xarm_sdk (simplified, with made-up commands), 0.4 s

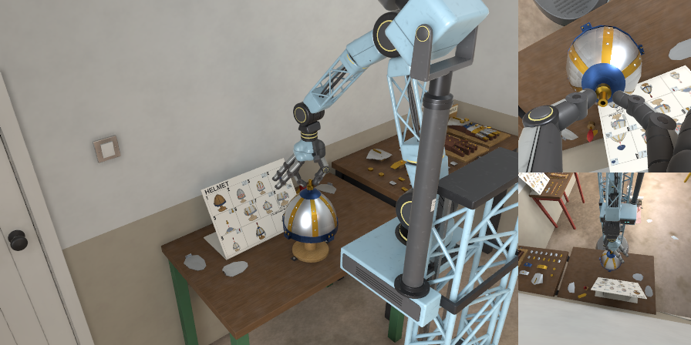R 530 42 333, -1 0 -100, 46 89 0, 22, tips 0 -24 176, 30 125 157, 0 22 179, -30 125 157. Base. Camera -583 1009 1200, 73 -48 -49, -58 -81 -6
arm.set_servo_cartesian([530.5, 42.1, 333.0, -179.7, -0.2, 152.3])
arm.set_gripper_position(123)
arm.move_thumb(0.0, -23.7, 175.9)
arm.move_index(30.3, 124.7, 157.0)
arm.move_middle(0.0, 21.6, 178.7)
arm.move_ring(-30.3, 124.6, 157.1)
base.move(0.0, 0.0, 0.0)

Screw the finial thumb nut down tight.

arm.set_servo_cartesian([529.6, 42.1, 332.6, -180.1, -0.5, 192.6])
arm.set_gripper_position(124)
arm.move_thumb(0.0, -24.1, 175.8)
arm.move_index(30.3, 124.7, 157.2)
arm.move_middle(0.0, 21.7, 178.6)
arm.move_ring(-30.3, 124.7, 157.3)
